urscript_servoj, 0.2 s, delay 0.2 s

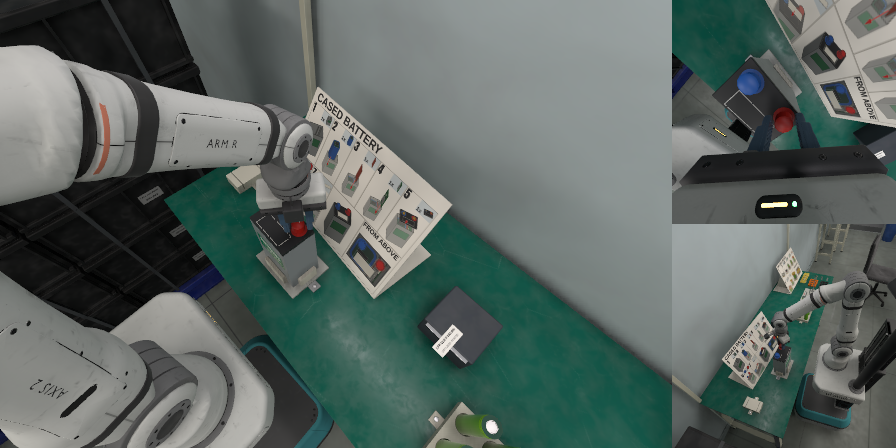R joints -11 2 130 0 49 140, 406 65 1010, 0 0 -100, 78 -63 0, 33. Torso joints 480. Base. Camera 228 -207 1537, 37 35 -86, 69 -73 0
servoj([-0.1856, 0.0287, 2.2618, -0.0027, 0.8531, 2.4368])
rq_move(178)
set_torso([0.480])
set_base([0.000, 0.000, 0.0000])

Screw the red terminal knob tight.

servoj([-0.1864, 0.0213, 2.2621, -0.0044, 0.8572, 1.5527])
set_base([0.000, 0.000, -0.0001])
